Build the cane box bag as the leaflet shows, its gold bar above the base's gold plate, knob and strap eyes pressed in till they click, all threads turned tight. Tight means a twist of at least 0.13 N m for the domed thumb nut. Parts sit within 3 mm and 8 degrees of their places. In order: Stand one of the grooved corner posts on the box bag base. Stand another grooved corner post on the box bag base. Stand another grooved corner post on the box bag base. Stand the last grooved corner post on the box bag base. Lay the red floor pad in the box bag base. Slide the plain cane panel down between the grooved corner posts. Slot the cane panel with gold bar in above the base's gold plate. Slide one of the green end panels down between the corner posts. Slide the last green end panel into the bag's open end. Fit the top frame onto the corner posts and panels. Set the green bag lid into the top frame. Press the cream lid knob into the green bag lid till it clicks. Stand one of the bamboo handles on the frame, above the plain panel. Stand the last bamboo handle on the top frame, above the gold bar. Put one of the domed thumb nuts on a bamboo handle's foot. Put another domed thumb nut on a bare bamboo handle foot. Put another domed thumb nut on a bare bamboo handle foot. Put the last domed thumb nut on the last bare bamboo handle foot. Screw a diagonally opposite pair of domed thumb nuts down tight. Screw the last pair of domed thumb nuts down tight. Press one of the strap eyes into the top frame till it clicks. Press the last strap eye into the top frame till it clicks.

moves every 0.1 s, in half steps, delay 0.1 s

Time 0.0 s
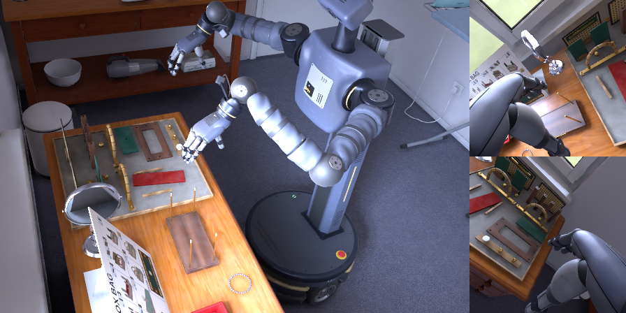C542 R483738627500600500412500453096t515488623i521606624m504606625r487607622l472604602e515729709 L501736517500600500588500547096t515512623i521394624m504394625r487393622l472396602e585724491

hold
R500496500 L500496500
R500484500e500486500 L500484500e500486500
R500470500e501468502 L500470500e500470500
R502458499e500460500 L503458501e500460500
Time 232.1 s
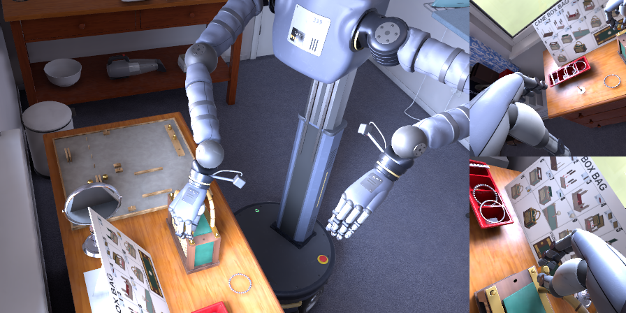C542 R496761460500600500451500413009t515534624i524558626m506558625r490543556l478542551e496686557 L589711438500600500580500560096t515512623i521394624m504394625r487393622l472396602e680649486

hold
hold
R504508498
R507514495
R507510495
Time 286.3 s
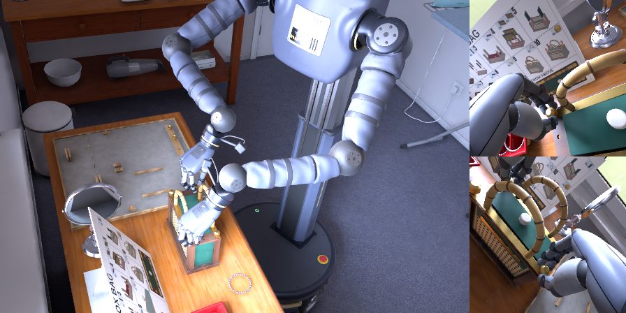C542 R497765509500600500417500444010t513533625i525557626m506559625r490540563l479539556e478701592 L498765459501600500592499539008t515465624i524441626m506442625r491460562l480461556e597709488

R502500499500562500500r500500497l501501498e542524460 L502498499500580500500r500500497l500500498
R502500499500558500500i498493498r500500497l500500498 L502498499500576500500
R502500499501564502500r500500497l500500498 L502498499501572502500t500491497r500499497l500499498
R500500500501582502500t505512497l500500498 L502498499503566501500
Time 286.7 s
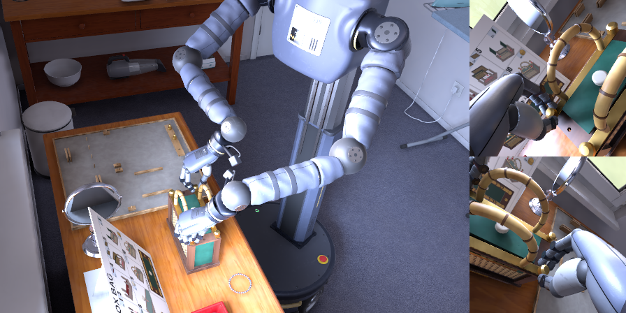C542 R497765509500600500401500488010t513533624i524558626m507559625r490540559l479540554e487706584 L498765459501600500599499483008t515465624i524441626m506442625r491460559l479460554e592702483

R502500499500580500500e558514451 L500498500503550501500
R502500499500546500500r500501498l500501498 L500498500501526502500r499499499l500499498
hold
hold
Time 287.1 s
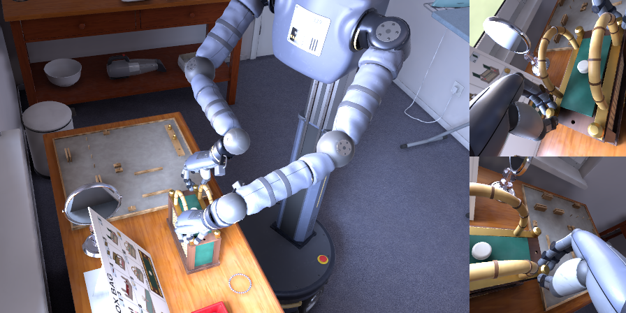C542 R497765509500600500403500525010t514534624i524558626m507559625r491540557l479541551e495708578 L498765459500600501592501461009t515465624i524441626m506442625r490459557l479459551e585699484

Rm499495498r499502499l500501499 Lt499490497r500499499
hold
hold
L500496500
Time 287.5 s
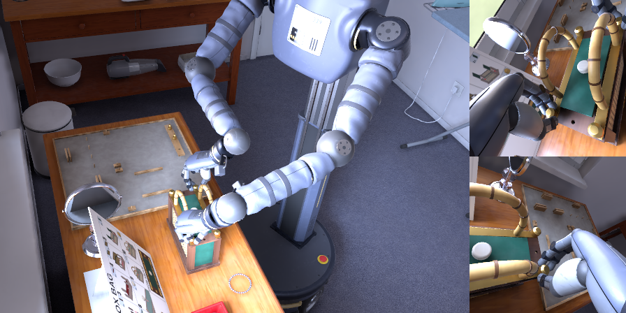C542 R497765509500600500403500525010t514534624i524558626m506559625r490542556l478542551e495708578 L498765459500600501592500461009t515465624i524441626m506442625r490458556l478459551e585699484

R502498499 L502494499
hold
hold
hold
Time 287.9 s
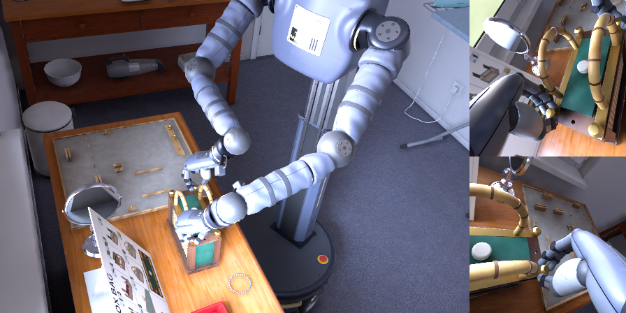C542 R498765508500600500403500524010t514534624i524558626m506559625r490542556l478542551e495708577 L498765459500600501592500461009t515465624i524441626m506442625r490458556l478459551e585699484

Rt504510497m500497499r500501500 Lt499492497i499505498m500504498r500499500
R500500500500492500500t502504499i499497499m500499500 L500496500500496500500t500497499i500502499m500501499
R500500500500458500500t500499500i500501500m500501500r500499500 L500496500499478498500t500501500i500499500m500499500r500501500e527506491
R501500502500424500500t500498500i500502500m500502500r500499500 L501496502499456498500t500502500i500498500m500498500r500501500
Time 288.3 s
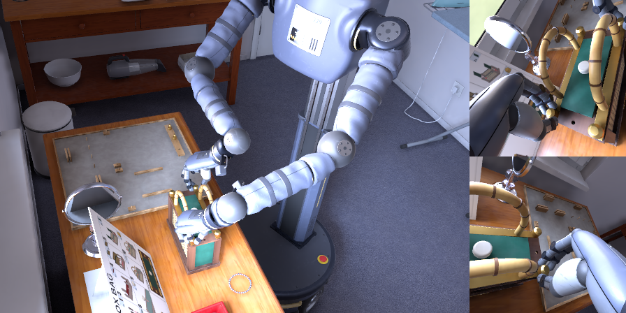C542 R498765508500600500401500511012t514532624i524559626m506559625r490543556l478542550e492708579 L498765458500600500595500468011t515467624i524441626m506441625r490458556l478459551e587699483

R502500504500422500500t500497500i500503500m500503500 L502498504500438500500t500503500i500497500m500497500e555528496
R501500502500434500500t500496500i500504500m500504500 L501500502500428500500t500504500i500496500m500496500
R500500500500440500500i499506499r500498502l500500503e456474534 L501502502500424500500
R501500502500440500500t501499500i500504499r500499506l500499503 L501502502500420500500t500501500i500497500m500497500
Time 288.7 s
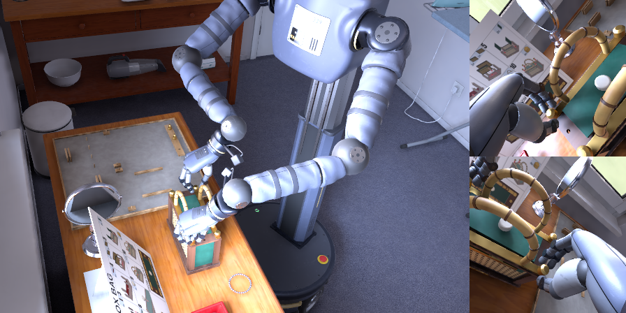C542 R498765508499600500409500459020t514529624i524564626m506564625r490541556l478542551e481703588 L498765459501600500598499518019t515471624i524436626m506437626r490458556l478459551e597704483

R498498501499438498500i500501500r500499505l501498506 L500502500500418500500r500502503l501502502
R499500503499430498500m500501500l500499503e454466539 L498500501500412500500r500501506l500502505
R496500502500418500500r500500502l501498503 L498500501499402498500l500501504
R498500501499432498500r500500502l501499503 L498500501497418499500r500500503l500500502
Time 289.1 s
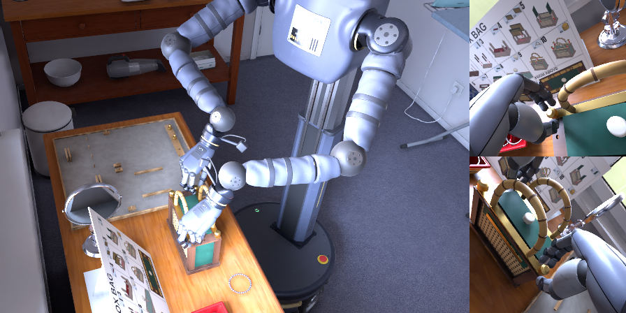C542 R498765509499600500443500418021t515529624i524564626m506565625r490540562l478540556e472696597 L498765459500600501566499575021t515471624i524435626m506435626r490460561l478461555e594711491

R500498500499466498500i500501500r500500502 L498500501497458499500r500500502l500499503
Rr500500502 L502502499r500500502
Rr500500502l500500501 Lr500500502
Rr500500502 Lr500500502l500500501
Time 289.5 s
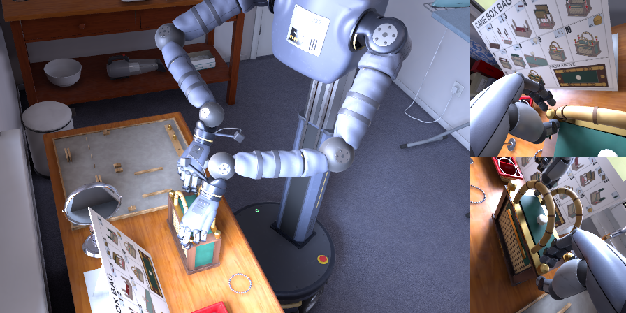C542 R498765509500600500456500410021t515529624i524565626m506565625r490540565l479539559e470694599 L498765459500600500551500586021t515471624i524435626m506435626r490460564l478460558e591712494

Lr500500502
hold
R496500502 L497500503l501501501
hold
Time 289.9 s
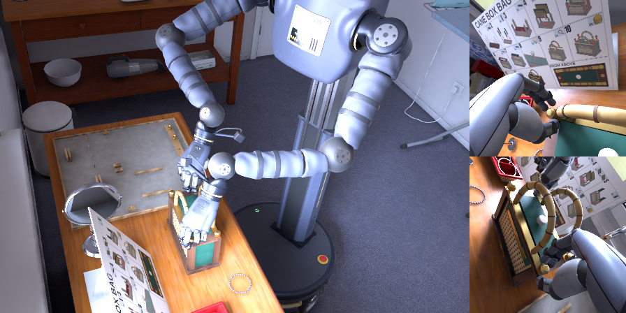C542 R497765509500600500456500410021t515529624i524565626m506565625r490540566l479539559e470694599 L498765459500600500552500586021t515471624i524435626m506435626r490460566l478460559e590712494

hold
hold
L500500500
Rt500505500i500495500m501497500 Lt500497501i499505500m500505500
Ri500494500m501496500 Lt500496501i499506500
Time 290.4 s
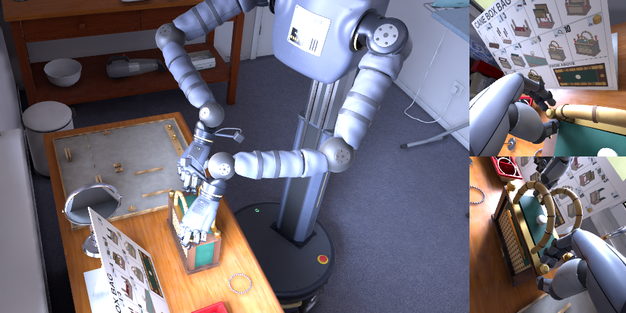C542 R497765509500600500456500410021t515529624i524565626m506565625r490540566l479539559e469694599 L498765459500600500552500586020t515471624i524435626m506435626r490460566l479461559e590712494

R502500499500498500500t500505500i500494500m500496500 L500500500501498502500t500495500i500506500m500506500
Rt500505500i500499499m500495500 Lt500493499i500506499m500501499
Rt500501500m500495500 L501502502t500493499i500506499
Rt501502499i500497499m500501500 Lt500497499i500502499m500503499
